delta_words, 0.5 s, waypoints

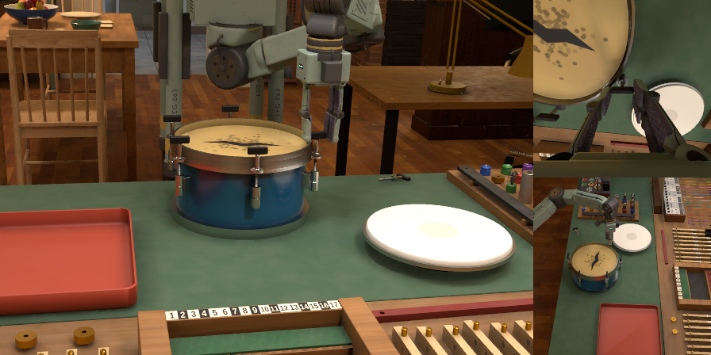R 112 366 1313, 0 100 0, 94 0 33, 35. Base. Camera 554, 1 33 94, 100 -4 0

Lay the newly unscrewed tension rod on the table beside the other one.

R right 4 up 2 away 6 ccw 62 close 4 B500500500
